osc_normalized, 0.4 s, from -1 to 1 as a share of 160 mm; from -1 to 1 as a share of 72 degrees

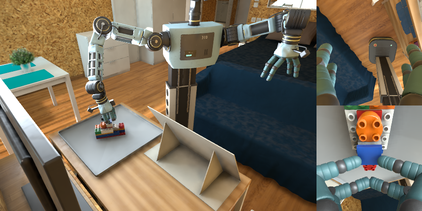R 226 -515 90, 0 27 -96, -100 1 0, 20, tips 19 -18 109, 19 18 109, -19 6 108, -19 -6 108. L 508 214 393, 0 0 -100, 0 -100 0, 112, tips 19 66 131, 19 -66 131, -19 -66 131, -19 66 131. Base. Camera 1164 -471 733, -83 19 -52, 23 97 -2

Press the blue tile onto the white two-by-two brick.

[-0.001, 0.003, -0.051, 0.000, 0.000, 0.000, 0.91, 0.000, 0.000, 0.000, 0.000, 0.000, 0.000, 0.000, 0.000, 0.000, 0.000, 0.000, 0.000, -0.001, 0.002, 0.000, 0.000, 0.000, 0.000, -1.00, 0.000, 0.000, 0.000, 0.000, 0.000, 0.000, 0.000, 0.000, 0.000, 0.000, 0.000, 0.000, 0.000, 0.000, 0.000]
